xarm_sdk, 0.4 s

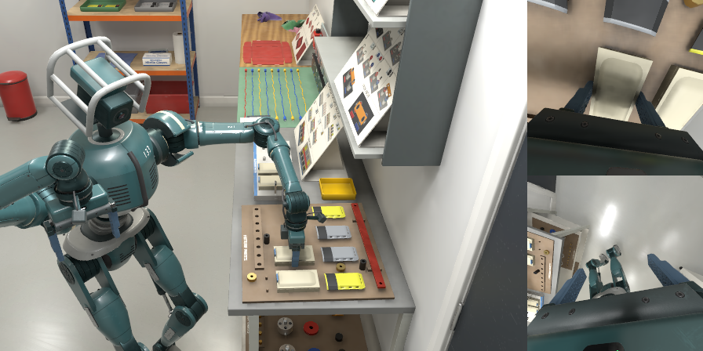R 349 -305 402, 0 1 -100, -30 -95 -1, 110. L 516 268 26, 0 0 -100, 63 -78 0, 72. Base. Camera 1092 -704 1094, -48 67 -56, 81 59 1
right.set_servo_cartesian([348.6, -305.4, 401.9, -179.7, -0.1, -17.3])
right.set_gripper_position(850)
left.set_servo_cartesian([515.8, 267.7, 26.2, 180.0, 0.2, 38.9])
left.set_gripper_position(556)
base.move(0.0, 0.0, 0.0)

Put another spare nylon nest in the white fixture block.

left.set_servo_cartesian([515.1, 268.4, 33.2, 180.0, 0.2, 38.9])
left.set_gripper_position(478)
base.move(-0.3, 0.1, 0.0)
